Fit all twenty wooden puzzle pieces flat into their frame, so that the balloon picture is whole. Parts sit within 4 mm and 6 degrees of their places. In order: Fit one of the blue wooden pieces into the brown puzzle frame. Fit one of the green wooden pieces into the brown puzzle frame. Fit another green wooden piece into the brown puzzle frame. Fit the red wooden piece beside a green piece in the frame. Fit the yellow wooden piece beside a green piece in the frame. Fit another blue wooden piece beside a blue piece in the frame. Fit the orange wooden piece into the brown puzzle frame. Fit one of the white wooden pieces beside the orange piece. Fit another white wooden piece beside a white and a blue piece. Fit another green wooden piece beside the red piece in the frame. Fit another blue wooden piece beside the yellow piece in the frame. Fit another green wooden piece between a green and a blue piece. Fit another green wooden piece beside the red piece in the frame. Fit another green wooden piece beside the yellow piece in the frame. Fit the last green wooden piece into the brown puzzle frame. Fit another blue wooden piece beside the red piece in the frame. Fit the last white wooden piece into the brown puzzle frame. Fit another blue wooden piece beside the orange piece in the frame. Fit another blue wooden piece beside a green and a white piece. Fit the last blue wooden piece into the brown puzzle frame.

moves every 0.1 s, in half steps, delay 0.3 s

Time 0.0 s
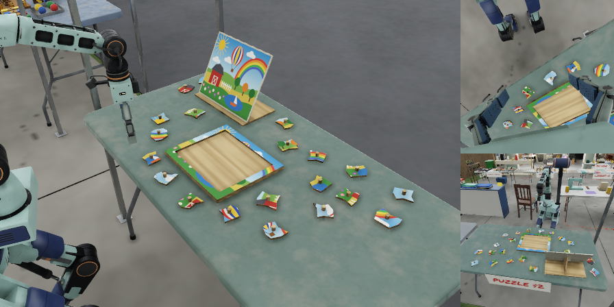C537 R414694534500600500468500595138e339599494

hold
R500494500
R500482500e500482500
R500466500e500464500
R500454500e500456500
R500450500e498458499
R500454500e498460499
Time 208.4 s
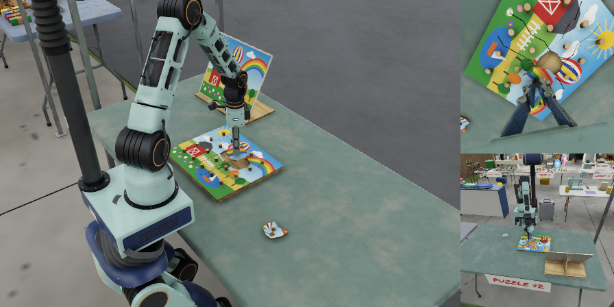C537 R497742571500600500505500600012e463601530

R498516501
R498506501
hold
hold
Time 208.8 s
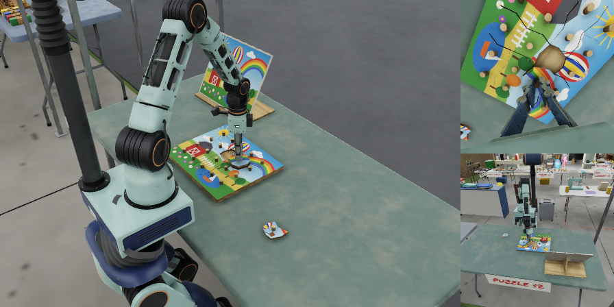C537 R498747570500600500508500600012e466604532

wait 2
R500502500
R500504500
R498508501
R498508501
R500508500
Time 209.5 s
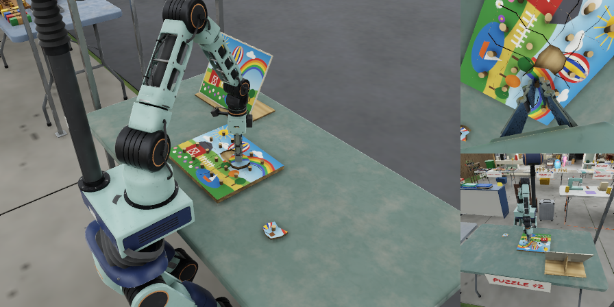C537 R498748570500600500508500600012e466605533

R502506499
R502506499
R502506499
R502506499500502500500
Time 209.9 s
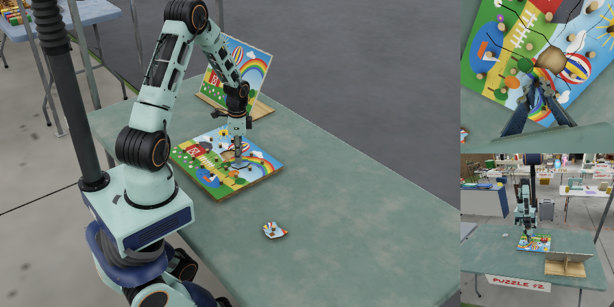C537 R498749570500600500508500600012e466606534

R500500500500500500500
hold
hold
hold
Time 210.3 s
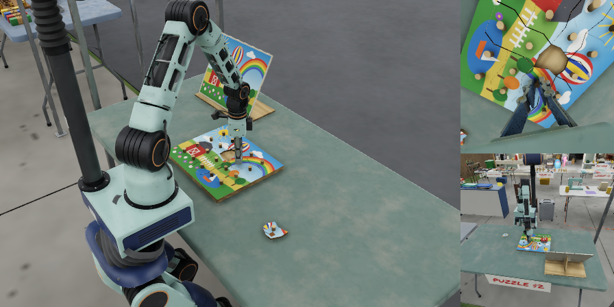C537 R498750570500600500508500600012e467606534

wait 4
R500502500500502500500
hold
R500502500
hold
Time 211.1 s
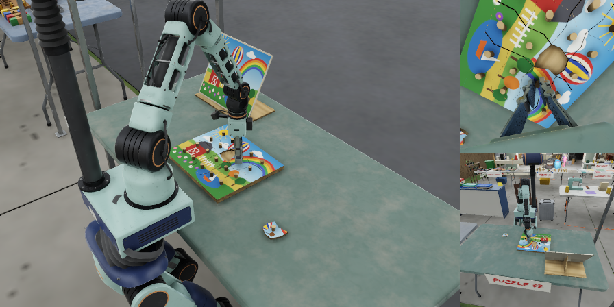C537 R498750570500600500508500600012e467606534

hold
R500502500500500500522
hold
hold
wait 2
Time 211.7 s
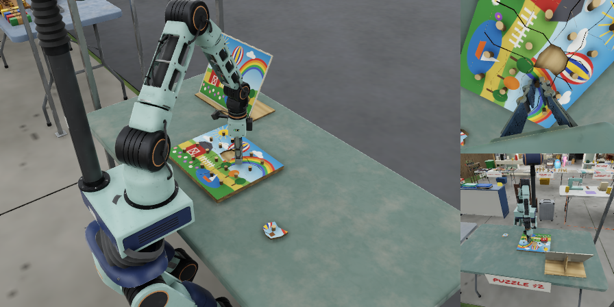C537 R498751570500600500509500600020e467606534

hold
R500494500
R500480500
R502462499
R507440500
